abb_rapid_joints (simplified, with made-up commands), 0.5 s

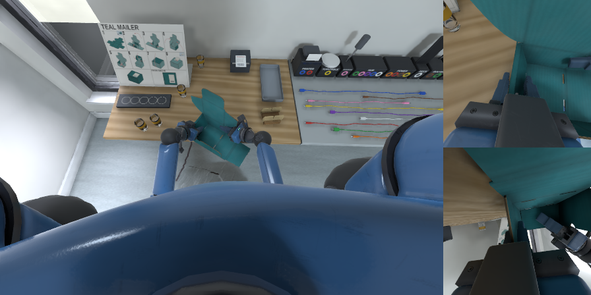R joints -1 -14 105 54 -53 116, 484 -66 834, 61 65 -45, -73 69 1, 7. L joints -11 -8 108 19 -61 -33, 507 66 823, 56 -40 -72, -64 -77 -7, 34. Torso joints 662. Base. Camera 86 -7 1562, 37 -5 -93, -12 -99 0
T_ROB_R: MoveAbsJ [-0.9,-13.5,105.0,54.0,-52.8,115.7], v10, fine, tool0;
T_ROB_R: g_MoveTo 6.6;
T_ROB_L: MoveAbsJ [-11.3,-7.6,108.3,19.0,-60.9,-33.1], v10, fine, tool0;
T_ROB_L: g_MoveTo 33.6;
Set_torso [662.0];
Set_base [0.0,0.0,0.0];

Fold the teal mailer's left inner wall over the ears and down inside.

T_ROB_R: MoveAbsJ [-1.2,-13.3,104.5,53.9,-52.7,115.8], v10, fine, tool0;
T_ROB_R: g_MoveTo 0.0;
T_ROB_L: MoveAbsJ [-16.1,-0.5,104.6,6.5,-74.2,-24.2], v100, fine, tool0;
T_ROB_L: g_MoveTo 26.9;
Set_base [0.2,0.0,0.0];
